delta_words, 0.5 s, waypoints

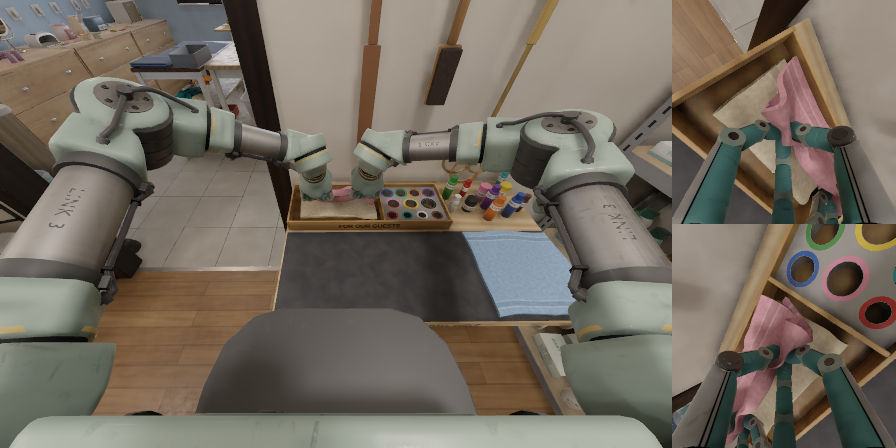R 84 464 533, 0 89 45, 1 45 -89, 2, tips 0 -12 146, 6 4 144, -7 4 144. L -54 468 528, 0 89 46, -1 -46 89, 3, tips 0 12 143, 8 -5 142, -6 -5 142. Base. Head 0 49. Camera 539, 0 75 66, 100 0 0

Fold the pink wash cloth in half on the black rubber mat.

R down 20 near 18 tipaway 2 open 27t500527482i470482473m529483473 L down 17 near 14 tipaway 2 open 13t500478486i475515479m524515480 B500500500
